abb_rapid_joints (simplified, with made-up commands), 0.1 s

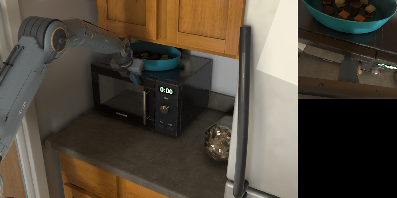R joints -53 46 70 0 26 0, 552 708 1113, 37 48 -80, 80 -61 0, 0. Torso joints 740. Camera 271 -751 1797, 20 87 -46, 97 -22 0
MoveAbsJ [-52.7,46.2,70.5,0.2,26.1,-0.1], v10, fine, tool0;
g_MoveTo 0.0;
Set_torso [739.8];

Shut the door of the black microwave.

MoveAbsJ [-52.5,47.3,68.6,0.7,25.8,-0.4], v80, fine, tool0;
